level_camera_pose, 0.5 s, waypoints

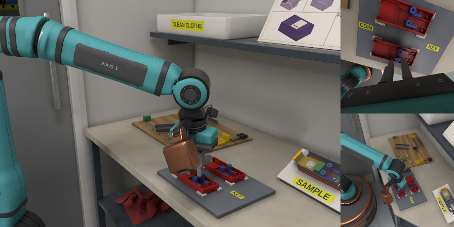R 57 421 819, 4 100 8, 89 0 -45, 20. Camera 482, -1 31 95, 100 2 0
R514605455504600508589500455020

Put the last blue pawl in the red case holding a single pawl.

R514604455500600500589500455020
